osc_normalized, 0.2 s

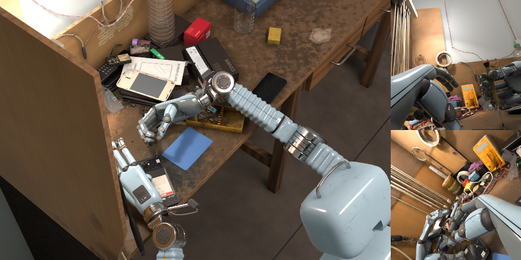R 782 0 862, -54 84 0, 81 52 -25, 4, tips 17 76 127, 24 94 124, 7 100 128, -11 108 123, -28 111 106. L 791 80 822, 59 -55 -59, -73 -6 -68, 108, tips 15 -30 126, 25 -155 128, 6 -155 127, -9 -63 72, -21 -61 62. Camera 79 683 2145, 39 -47 -79, -77 -64 0

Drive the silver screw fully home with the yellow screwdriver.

[0.000, -0.002, -0.010, 0.000, 0.000, 0.000, 1.00, 0.000, 0.000, 0.000, 0.000, 0.000, 0.000, 0.000, 0.000, 0.000, 0.000, 0.000, 0.000, 0.000, 0.000, 0.000, 0.000, 0.000, 0.000, 0.000, 0.000, 0.000, -1.00, 0.000, 0.000, 0.000, 0.000, 0.000, 0.000, 0.000, 0.000, 0.000, 0.000, 0.000, 0.000, 0.000, 0.000, 0.000]
